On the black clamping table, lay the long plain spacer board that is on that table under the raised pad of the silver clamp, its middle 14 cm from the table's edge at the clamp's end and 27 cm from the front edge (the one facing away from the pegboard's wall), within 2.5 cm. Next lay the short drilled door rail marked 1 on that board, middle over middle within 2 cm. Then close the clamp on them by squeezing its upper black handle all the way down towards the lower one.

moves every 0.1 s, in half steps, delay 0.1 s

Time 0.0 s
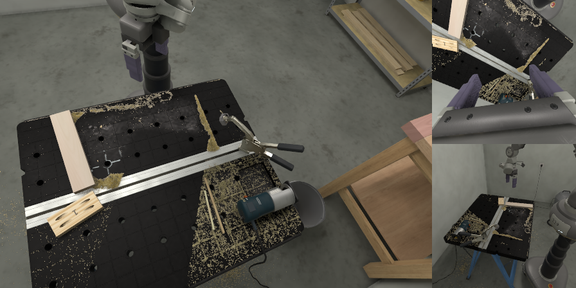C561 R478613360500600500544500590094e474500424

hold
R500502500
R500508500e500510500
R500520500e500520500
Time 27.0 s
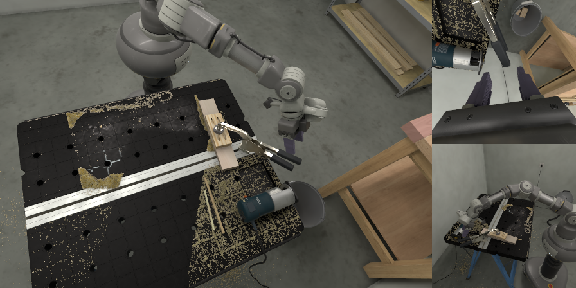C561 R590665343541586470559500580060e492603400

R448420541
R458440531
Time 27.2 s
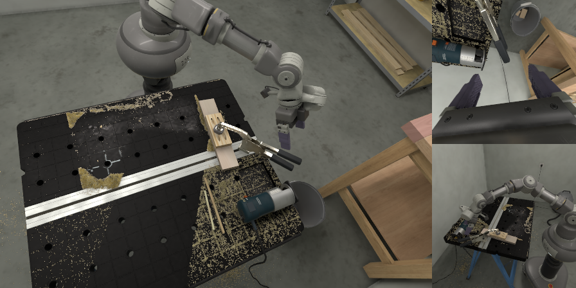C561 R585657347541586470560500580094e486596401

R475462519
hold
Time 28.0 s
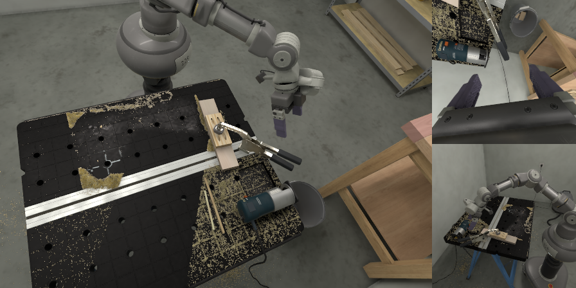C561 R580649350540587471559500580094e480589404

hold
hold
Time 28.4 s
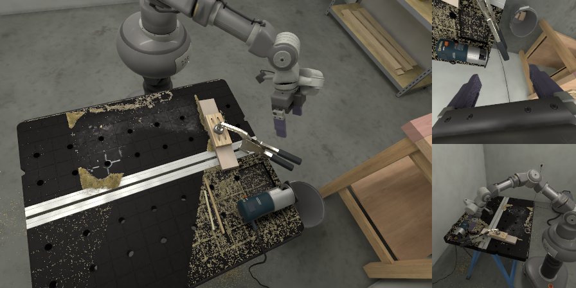C561 R580649350540587471559500580094e480589404

done
